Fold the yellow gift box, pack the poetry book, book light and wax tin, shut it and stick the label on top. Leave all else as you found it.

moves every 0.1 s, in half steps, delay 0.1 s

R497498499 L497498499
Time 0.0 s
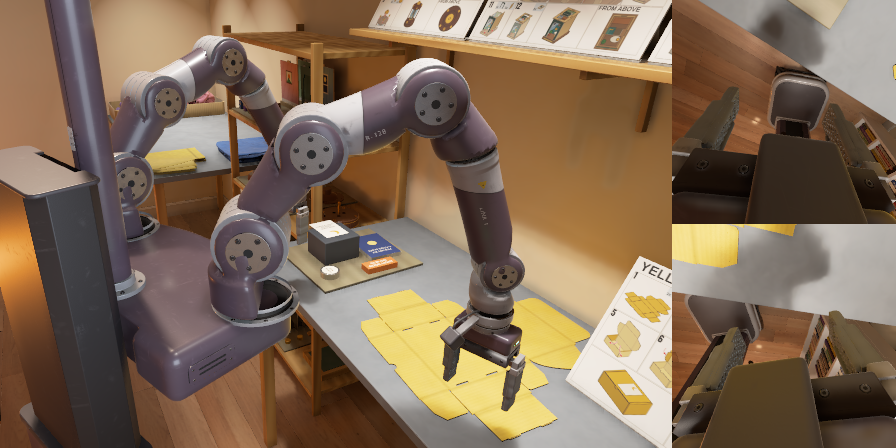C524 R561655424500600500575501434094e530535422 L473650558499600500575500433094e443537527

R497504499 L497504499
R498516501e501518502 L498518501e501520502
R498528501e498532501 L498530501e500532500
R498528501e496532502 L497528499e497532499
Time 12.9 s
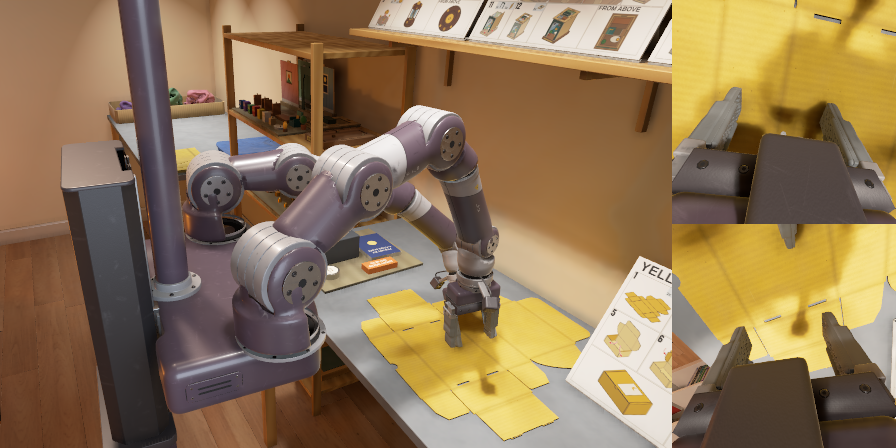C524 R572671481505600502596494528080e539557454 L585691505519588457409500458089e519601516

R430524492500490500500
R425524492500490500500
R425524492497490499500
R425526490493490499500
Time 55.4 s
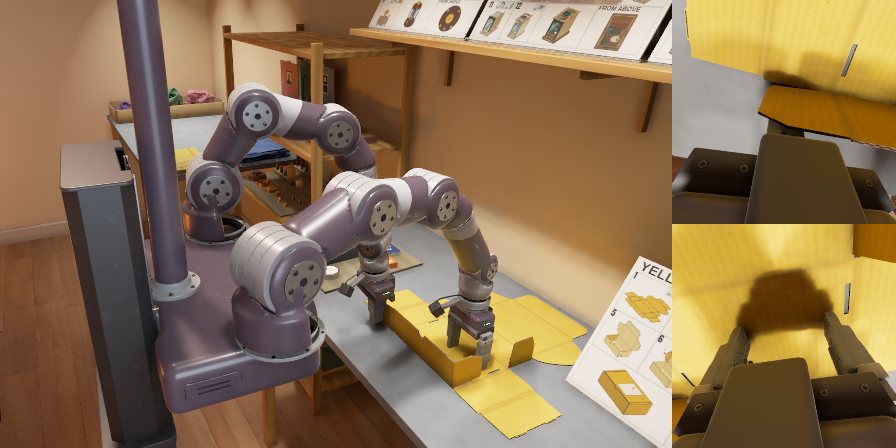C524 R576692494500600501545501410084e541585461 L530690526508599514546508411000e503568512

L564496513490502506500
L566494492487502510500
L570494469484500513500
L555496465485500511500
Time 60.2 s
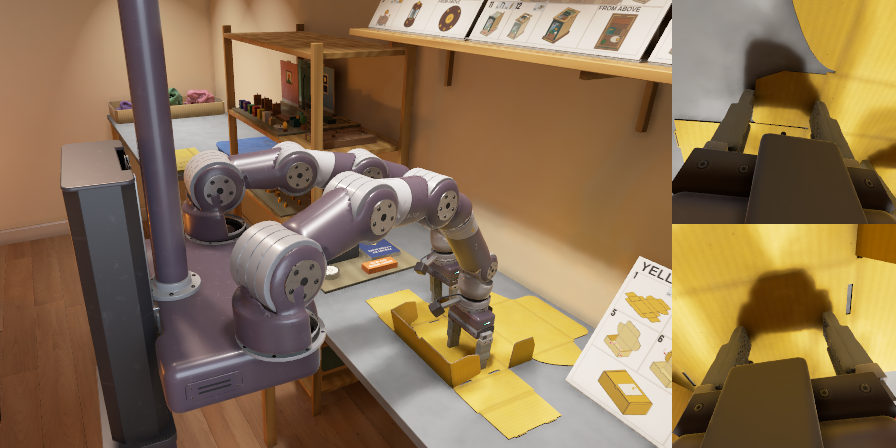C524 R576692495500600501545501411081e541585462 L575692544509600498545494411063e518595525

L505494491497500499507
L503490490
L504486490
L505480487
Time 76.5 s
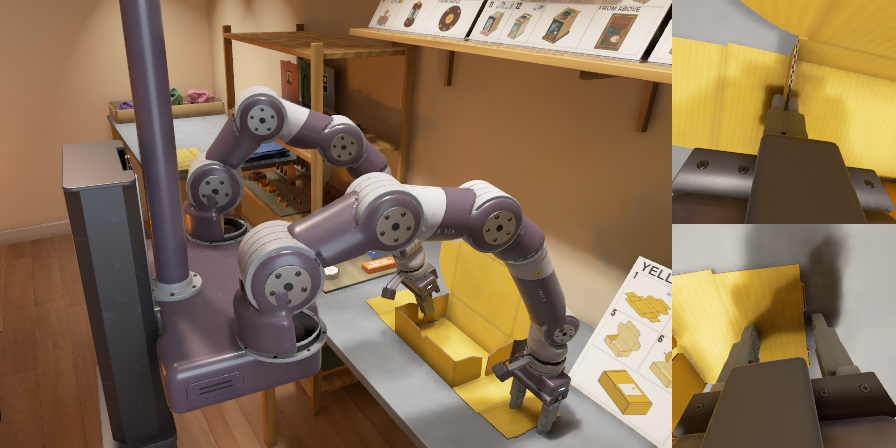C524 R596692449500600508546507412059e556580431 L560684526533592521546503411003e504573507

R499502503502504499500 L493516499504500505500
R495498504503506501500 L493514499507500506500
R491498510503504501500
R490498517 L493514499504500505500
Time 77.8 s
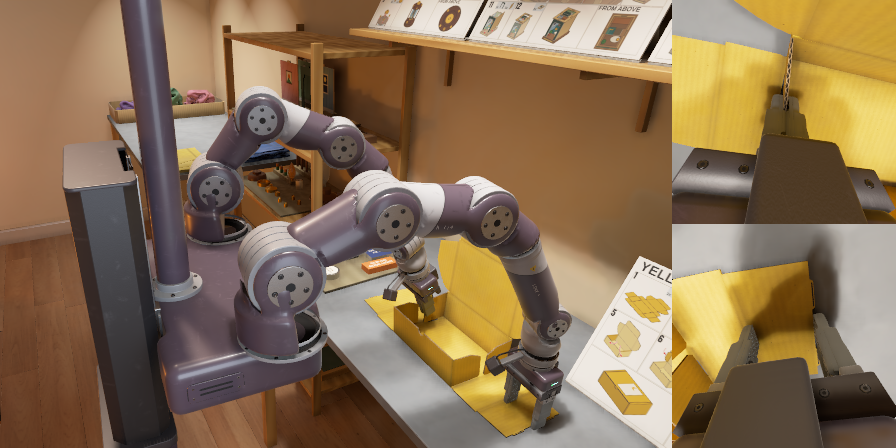C524 R594692452500600508544507410062e555579433 L560684526532592523548505412004e504573506

R495484509
R494476511
R493468514
R490462519
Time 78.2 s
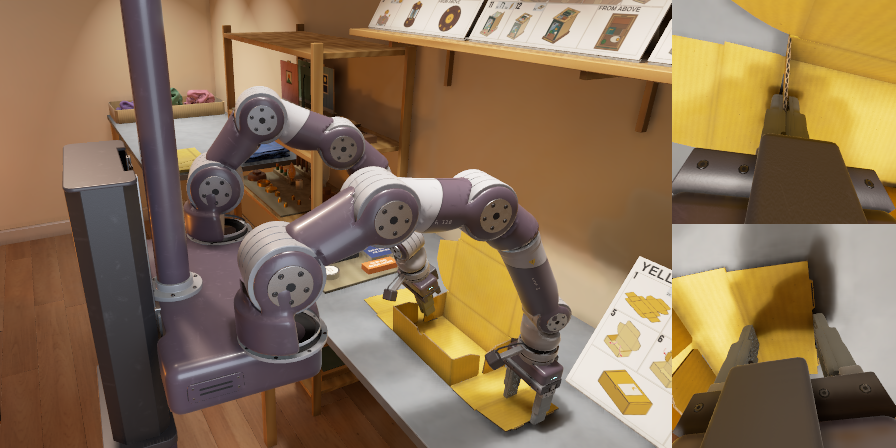C524 R594689453500600508544507410062e554575434 L560684526532592524548506412005e503573506

R486462525
R485462532
R482468535
R487482527
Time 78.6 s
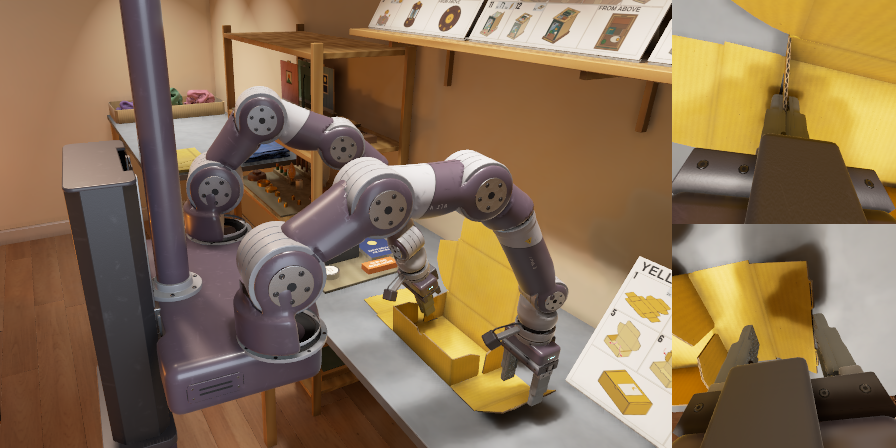C524 R592680456500600508544507410061e552568436 L560684526532592524548506412005e504573506

hold
hold
hold
hold
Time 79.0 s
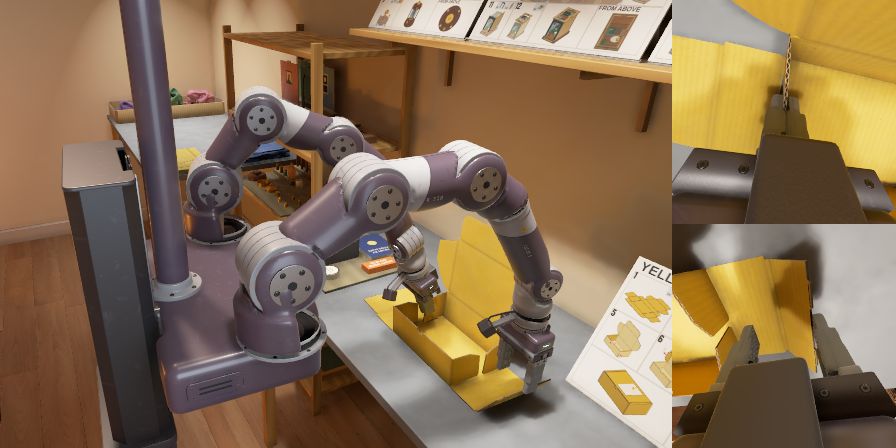C524 R591677459500600507544507410061e551566437 L560684526532592524548506412005e504573506

R508500484499500498500
R521500461494500496500
R524496449493500494500
R526496446493500494460
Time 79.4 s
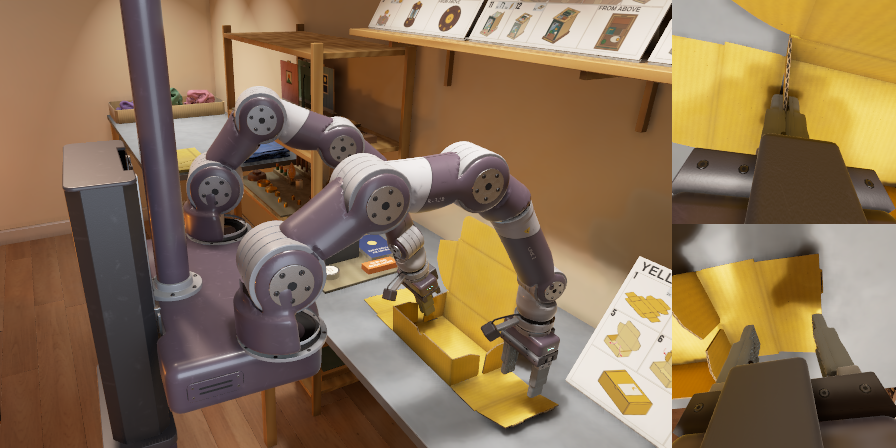C524 R593678455501600505544504410060e551566435 L560684526532592523548506412005e503573506

R529506438495500498460
R530516436497500499460
R519514458500500500486
R507504484
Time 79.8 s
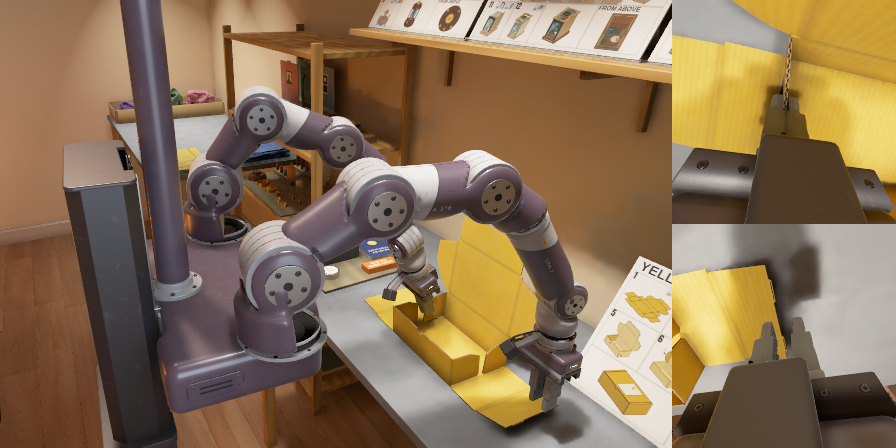C524 R599679442503600502544500410020e554568428 L560684526532592523548505412005e503573506

hold
R497496503497500499480
R499498503
R500504500
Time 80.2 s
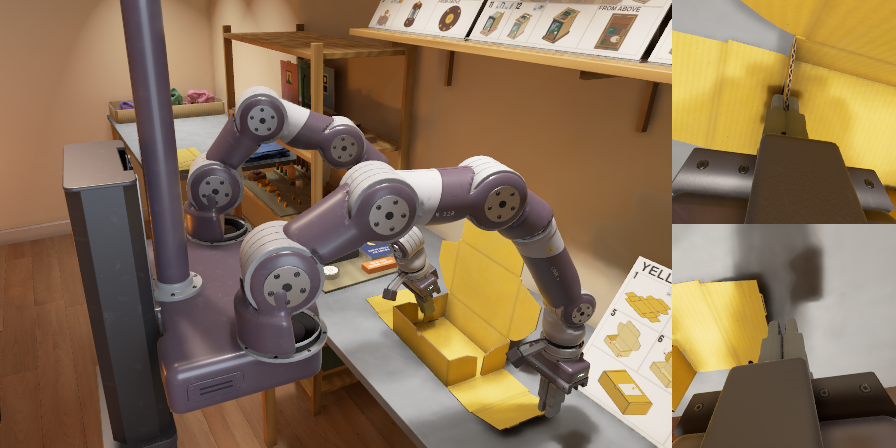C524 R600680440503600502544500410000e555569427 L560684526532592523547505412004e504573506

R498522501
R498540501
R498550501
R498546505502500499500
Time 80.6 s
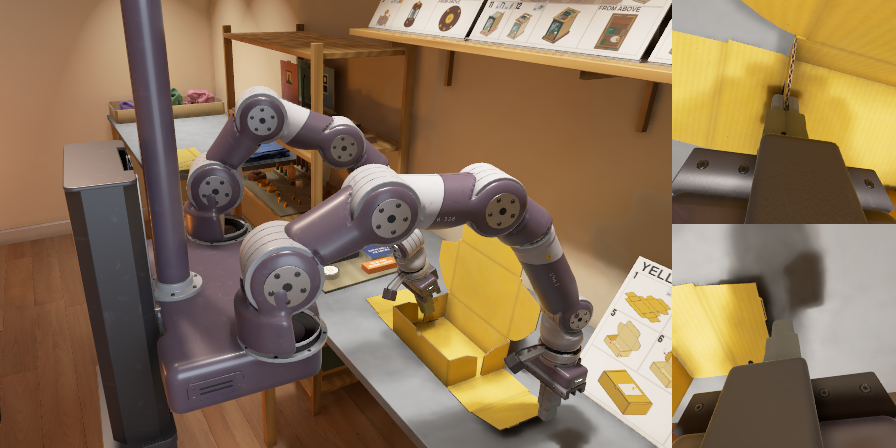C524 R600685440503600501544500410000e556573428 L560684526532592523547505412004e504573506

R496520523511500500500
R494490537520498501500
R489462541522498502500
R480446547521498504500
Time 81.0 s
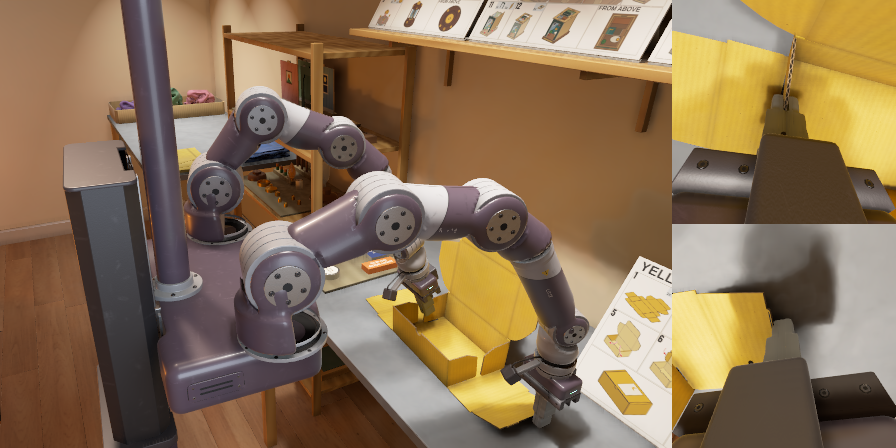C524 R600689444503600509544506411000e557577428 L560684526532592523548505412004e504573506

R474440554517498504500
R470440558515498505500
R470442558512498504500
R470446558
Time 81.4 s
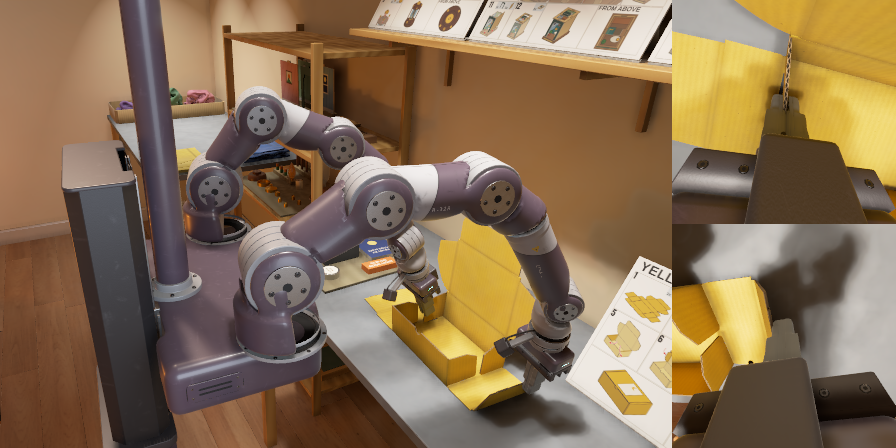C524 R596677455501598521545519413000e553567429 L560684526532592523548506412005e504573506

R469452560503500503500
R467458567
R465468568
R469478562
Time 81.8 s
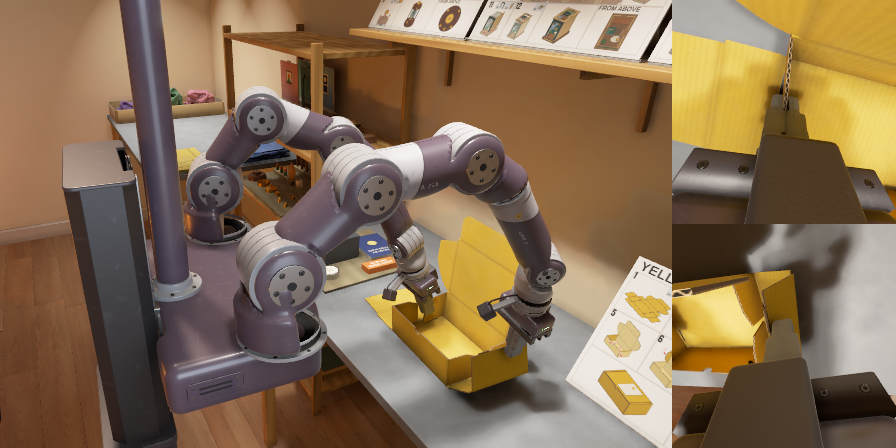C524 R589666468500597524545522413000e547558436 L560684526532592523548505412005e504573506

R481488538
hold
hold
hold
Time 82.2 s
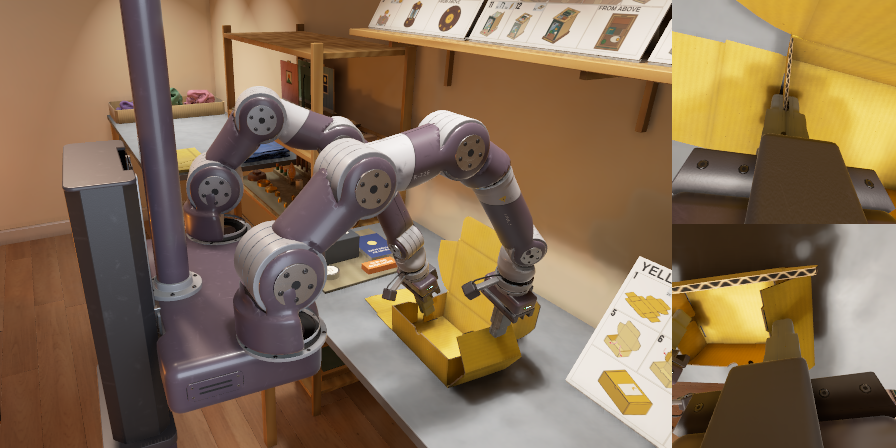C524 R585663477499597524545522413000e544556440 L560684526532592523548505412004e504573506

R498516486523500508500
R500530474544500517526
R503534471552496522500
R502534478550494523535
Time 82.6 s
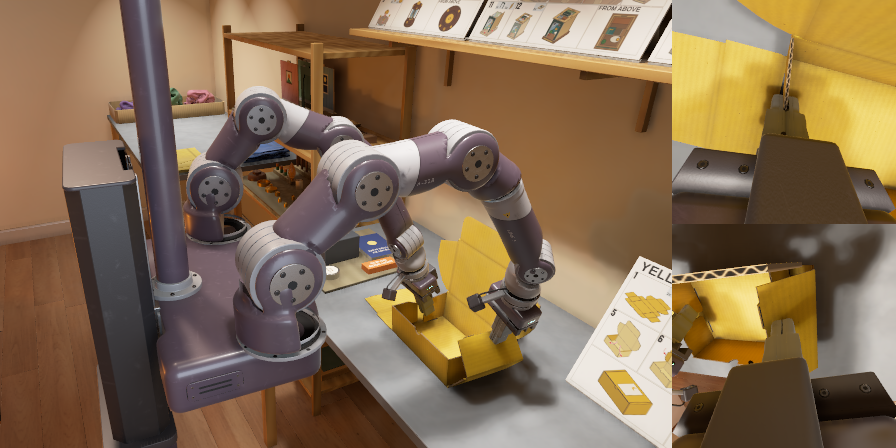C524 R585666474494592539543538418014e548560434 L560684526532592523548505412004e504573506

R491528504534496514500
R482520531
R476512547499500498500
R476512551494502496500
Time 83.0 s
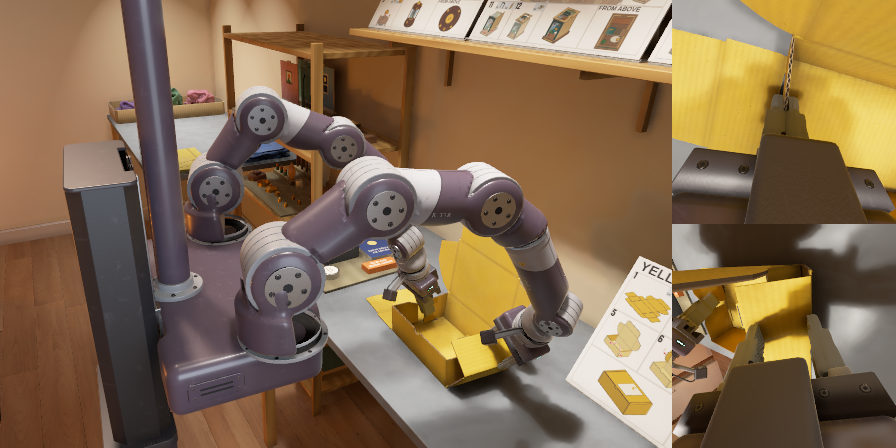C524 R584671474483578560540561432049e553571428 L560684526532592523548505412004e503573506

R474522554482502492500
R474530552467504488513
R480538541453506480500
R488542529449508476500
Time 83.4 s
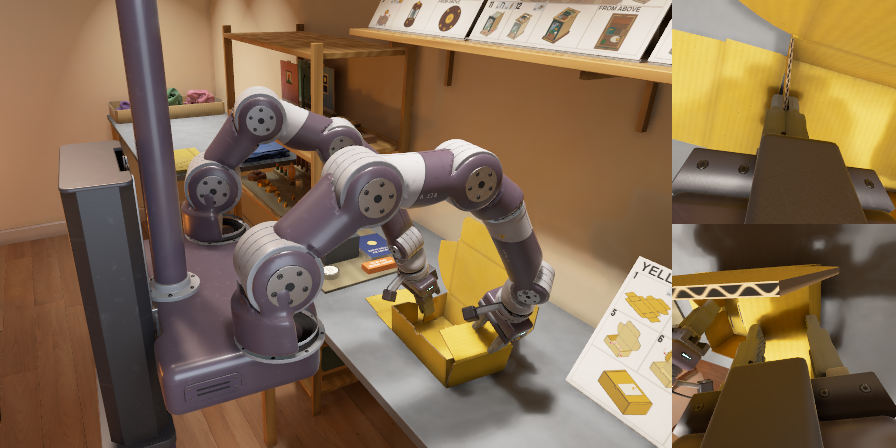C524 R580669483490588547542546422057e548564438 L560684526533592523548505412004e504574506

R493536520470506484500
hold
R498522501503500501500
hold
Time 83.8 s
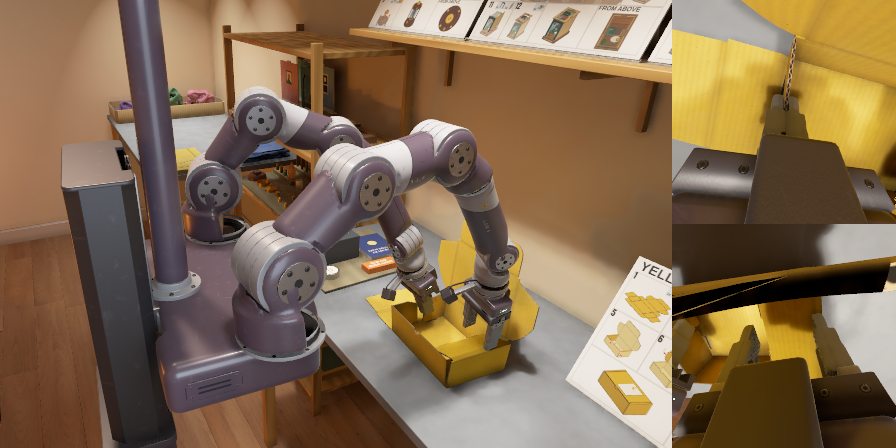C524 R579672487503597523543519412060e543561449 L559684526532592523547505412004e504573506

hold
hold
R497516493480502498500
R499514483456506494500
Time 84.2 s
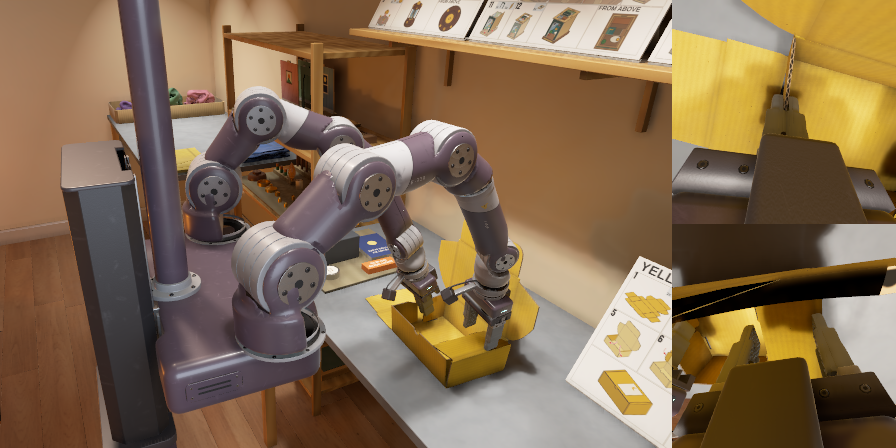C524 R579672486503597523543519412060e543561449 L559684526532592523548505412004e504573506

R510510481455510486500 L496514500
R515514483474508474500
R515516489497502471509
R508526493515498485500
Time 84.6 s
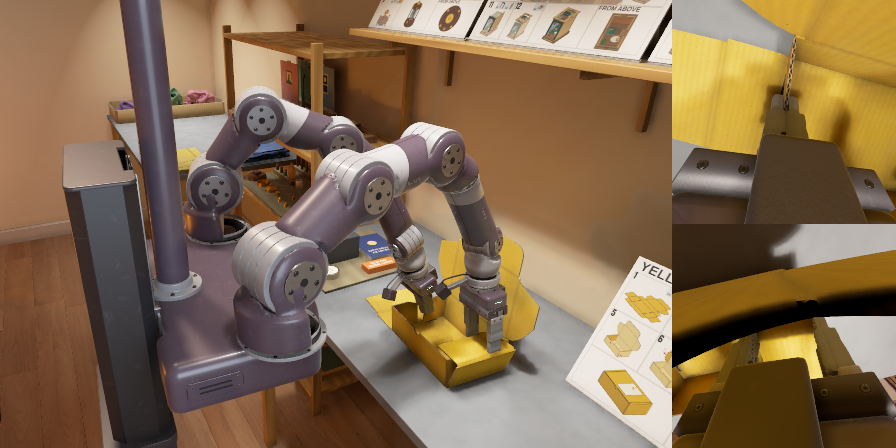C524 R580674483514599495538490408061e539564456 L560684526532592523547505412004e504573506

R506534493520496496500
hold
R507536495503498503500
hold
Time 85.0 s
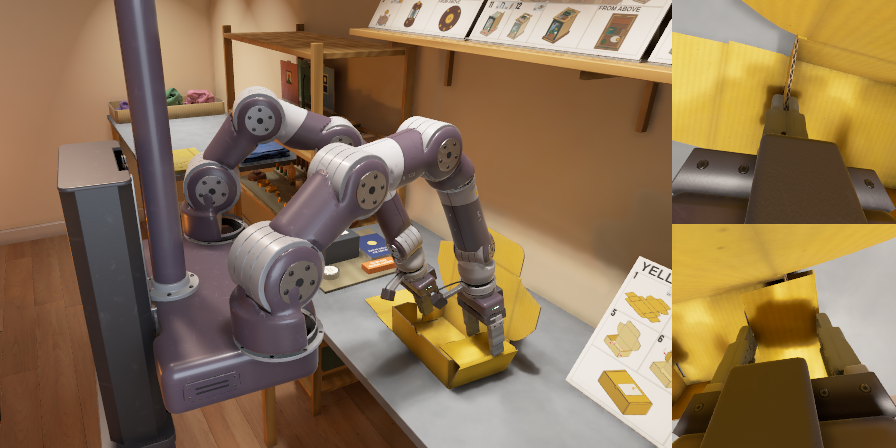C524 R581674482522598504539495408068e539561454 L559684526533592523547505412004e504573507

hold
hold
hold
R505524491505496513478
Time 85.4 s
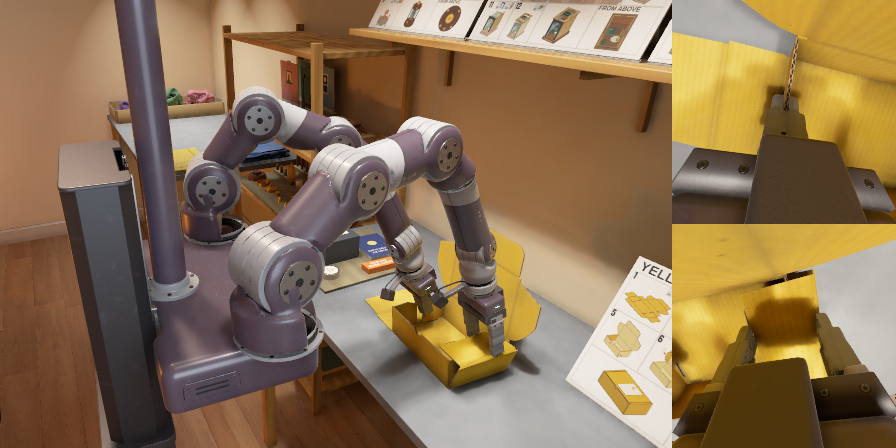C524 R581674482521598504539496408068e539561454 L559684526533592523547505412004e504574506

R503512492506494526500
R496514506490498513500
R493516520472502490500
R493512525464502480500
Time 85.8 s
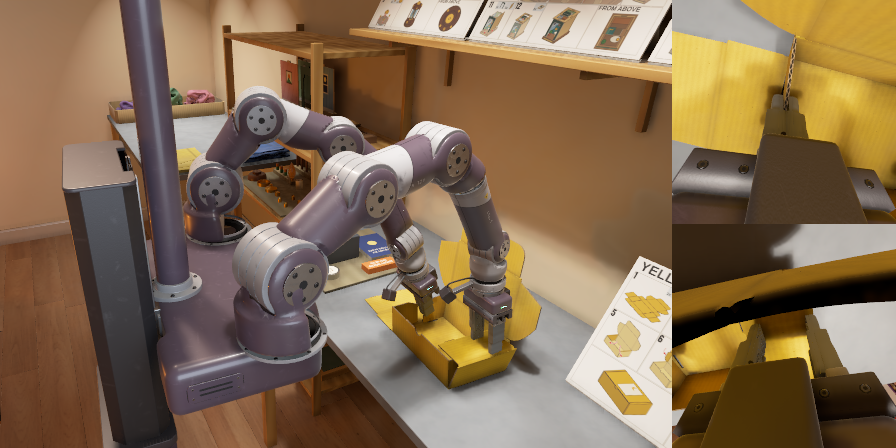C524 R581674482511599497541493409046e541563454 L559684526532592523548505412004e503573506

R496510521466504481500
R500508511482502488500
hold
R503504501501500497500
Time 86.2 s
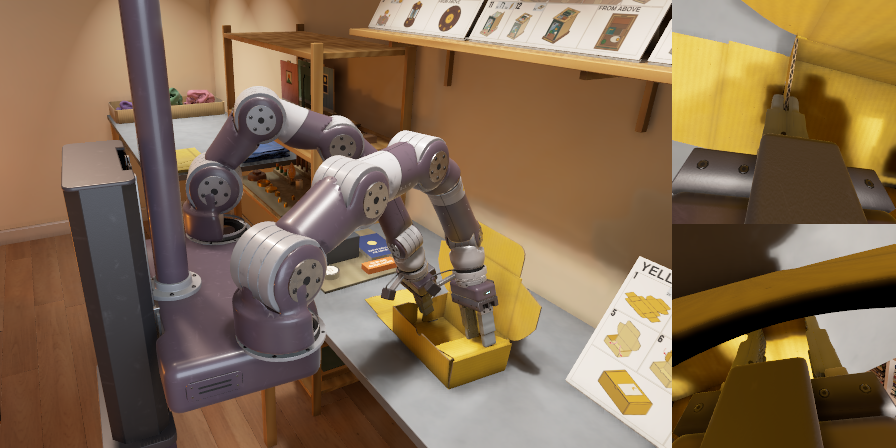C524 R580675485521595478537471412045e536569464 L559684526532592522547505412004e504573506

hold
hold
R502498499494500496500
R501492497491502495500
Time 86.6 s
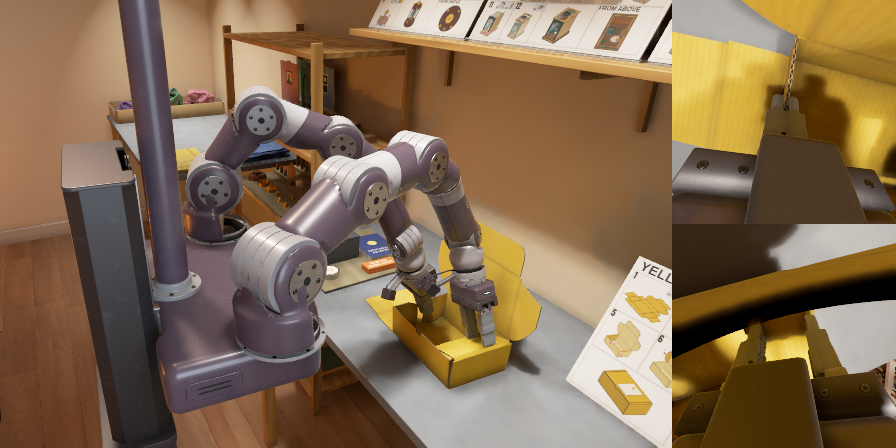C524 R580675485521595477537471412046e536569464 L559684526532592522547505412004e504573506

R505492485496502495500
R511494474505500496532
R512510476516498498500
R508526488526496500522
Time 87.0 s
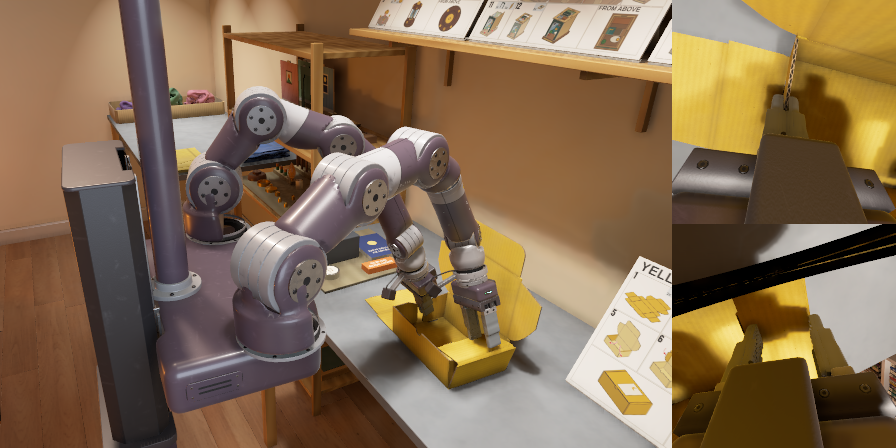C524 R581674482524594477536470412068e536567463 L559684526532592522547505412004e504573506

R504536500539492499500
R503542503545490499500
R503530501529494501500
hold
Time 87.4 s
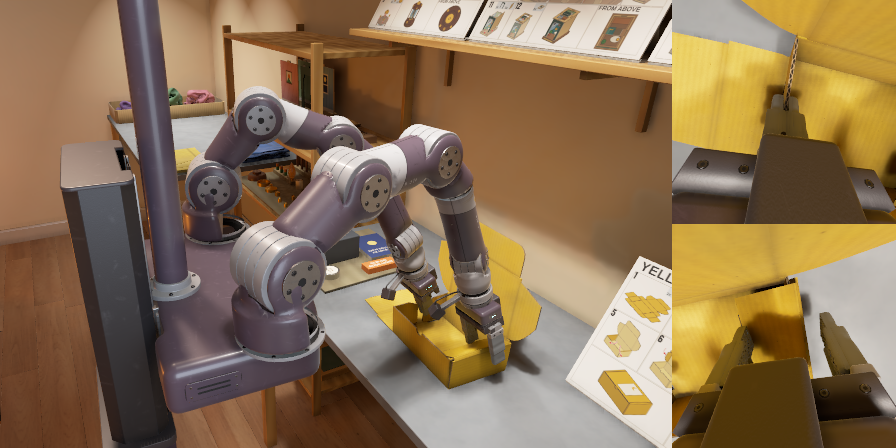C524 R582680482526596507540496408075e539565456 L559684526532592522547505412004e504573506

hold
hold
R502502499
hold
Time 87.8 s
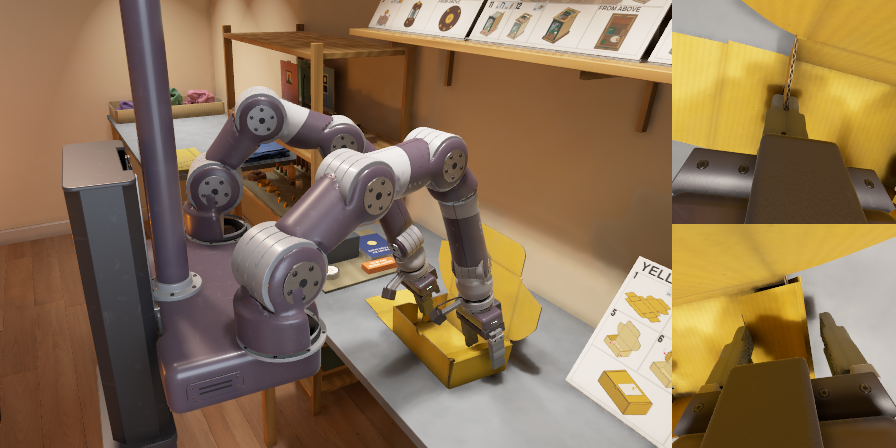C524 R582681482525597508540497409075e541565455 L559684526532592522547505412004e504573506

hold
R507508497506498493485
R508516494511498489472
R505522491510498487500
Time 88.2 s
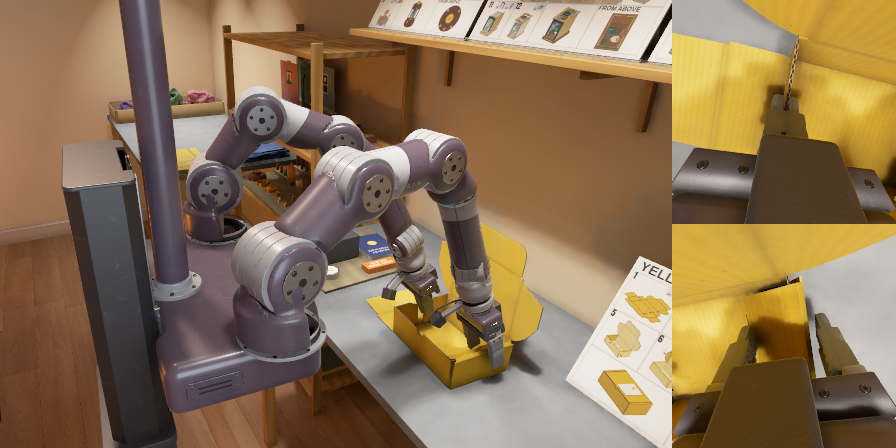C524 R583682482528595511541498409051e540566454 L560684526532592522546505412003e504573506

R503522490509500485488
R503518490508500484500
R501516493510498481493
R503514497508500482500
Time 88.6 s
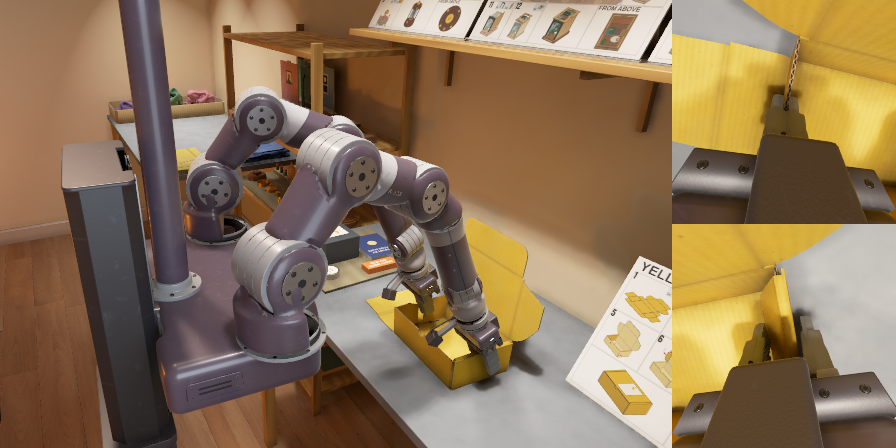C524 R584687480538591518542500409029e533575447 L560684526532592522547505412003e504573506

R501512497507500484500
R502512499504500490500e474532485
R502512499e495518498
R502510499e498512501
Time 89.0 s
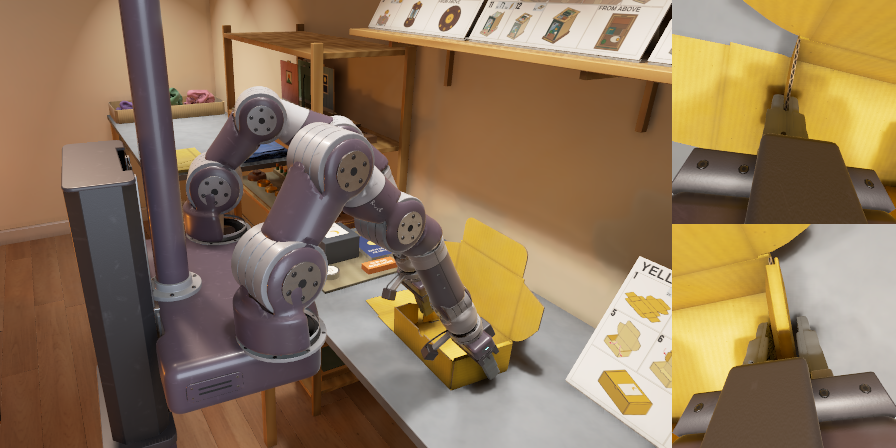C524 R584689480547586522542500409029e523585440 L560684526532592522547505412003e504573506

R502508499500500500477
hold
hold
hold
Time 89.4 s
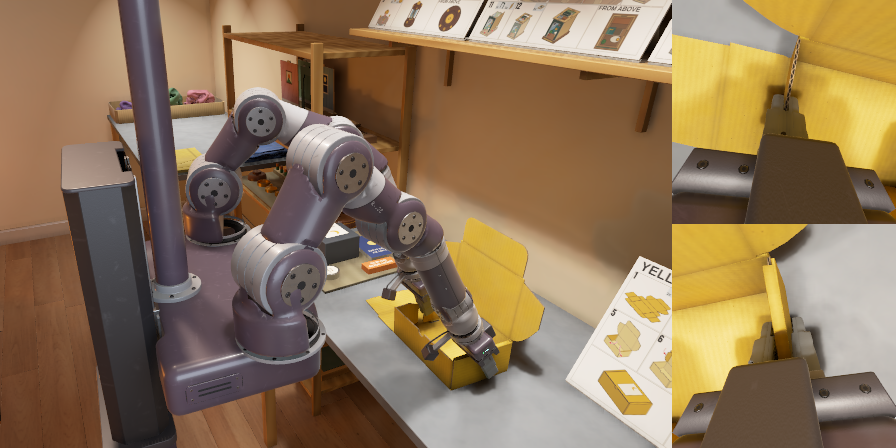C524 R584689480546586523542502409018e524585440 L560684526533592523547505412003e504573506

hold
hold
hold
hold
